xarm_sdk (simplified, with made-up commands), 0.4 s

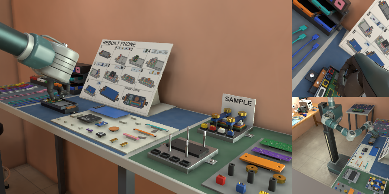R 551 167 20, 2 1 -100, 100 2 2, 0, tips 18 40 105, 20 50 106, 7 44 70, -10 41 62, -21 40 57. Base. Camera -48 -876 332, 72 65 -25, 68 -74 1
arm.set_servo_cartesian([551.5, 166.6, 20.5, 179.1, -0.4, 91.0])
arm.set_gripper_position(0)
arm.move_thumb(17.5, 39.8, 104.8)
arm.move_index(19.6, 50.3, 105.7)
arm.move_middle(6.7, 43.6, 70.1)
arm.move_ring(-9.9, 40.6, 62.4)
arm.move_little(-21.0, 39.9, 56.6)
base.move(0.0, 0.0, 0.0)

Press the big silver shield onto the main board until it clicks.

arm.set_servo_cartesian([550.8, 167.3, 27.9, 179.7, -0.1, 91.0])
arm.move_thumb(18.2, 46.5, 101.7)
arm.move_index(20.3, 44.3, 103.4)
arm.move_middle(6.8, 43.6, 65.9)
arm.move_ring(-9.9, 40.6, 58.4)
arm.move_little(-20.9, 39.8, 53.4)
